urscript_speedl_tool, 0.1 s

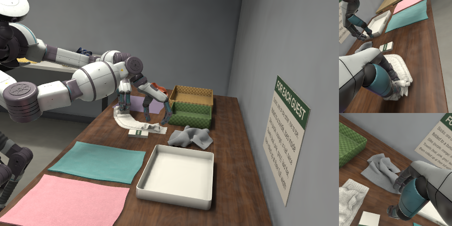R -14 500 1329, 3 100 -1, 98 -3 -20, 49, tips 21 23 153, 30 93 154, 6 93 154. L -201 547 1584, -3 100 4, -42 -5 91, 0, tips 21 -46 154, 28 -67 155, 4 -64 155. Base. Camera 1402, 3 33 94, 100 -9 0

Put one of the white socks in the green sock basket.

speedl(in_tool([0.000, 0.000, 0.000, 0.00, 0.00, 0.00]), a=5) # right
rq_move(149) # right
set_thumb([0.000, 0.000, 0.000]) # right
set_index([0.000, 0.000, 0.000]) # right
set_middle([0.000, 0.000, 0.000]) # right
speedl(in_tool([0.000, -0.055, -0.050, -0.26, 0.02, 0.00]), a=5) # left
rq_move(255) # left
set_thumb([0.000, 0.000, 0.000]) # left
set_index([0.000, 0.000, 0.000]) # left
set_middle([0.000, 0.000, 0.000]) # left
set_base([0.000, 0.000, 0.00])
